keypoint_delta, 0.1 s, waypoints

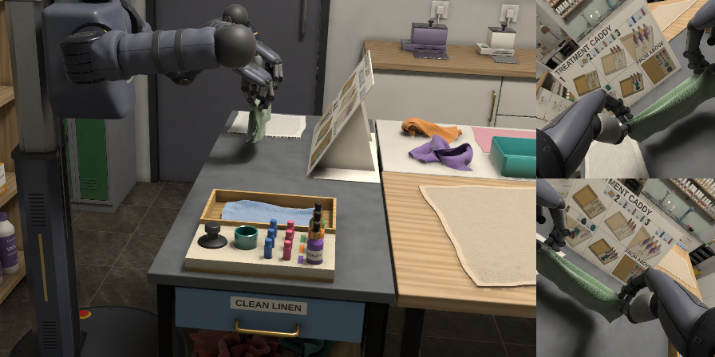R -12 521 1796, 1 99 11, 100 -1 -4, 3, tips 16 40 123, 23 58 125, 6 58 124, -10 42 56, -22 41 51. L 13 521 1977, -1 100 -10, -98 1 22, 3, tips 16 -41 123, 24 -60 125, 6 -59 125, -10 -42 56, -22 -42 51. Base. Camera 689, 1 38 93, 100 -4 0

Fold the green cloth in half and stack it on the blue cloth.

R500500500504500500495500500t501516494i499492497m500491496r500500500l500500500 L500500500504501499495501501t501484493i499510497m499509496r500500500l500500500 B500500500
